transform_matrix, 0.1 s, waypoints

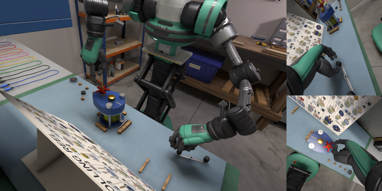R 487 -44 231, -50 0 -87, 87 -1 -50, 0, tips 33 78 94, 30 114 120, 5 40 64, -10 38 58, -22 37 54. L 485 350 69, 3 -1 -100, -33 94 -2, 32, tips 15 -23 124, 24 -70 125, 6 -70 125, -10 -40 66, -21 -39 60. Base. Camera 857 358 525, -70 -38 -60, -56 82 12
right matrix: 0.011 0.867 -0.499 0.487 1.000 -0.011 0.003 -0.044 -0.003 -0.499 -0.867 0.231; gripper: 0.000; thumb: 0.033 0.078 0.094; index: 0.030 0.114 0.120; middle: 0.005 0.040 0.064; ring: -0.010 0.038 0.058; little: -0.022 0.037 0.054
left matrix: -0.943 -0.332 0.032 0.485 -0.332 0.943 -0.006 0.350 -0.028 -0.017 -0.999 0.069; gripper: 0.032; thumb: 0.015 -0.023 0.124; index: 0.024 -0.070 0.125; middle: 0.006 -0.070 0.125; ring: -0.010 -0.040 0.066; little: -0.021 -0.039 0.060
base: 0.000 0.000 0.000

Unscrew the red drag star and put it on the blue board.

right matrix: 0.140 0.990 -0.029 0.518 0.990 -0.140 -0.001 -0.020 -0.006 -0.029 -1.000 0.216; index: 0.029 0.111 0.121
left matrix: -0.943 -0.332 0.033 0.485 -0.332 0.943 -0.006 0.350 -0.029 -0.017 -0.999 0.070; middle: 0.006 -0.071 0.125; ring: -0.010 -0.040 0.065; little: -0.022 -0.039 0.060
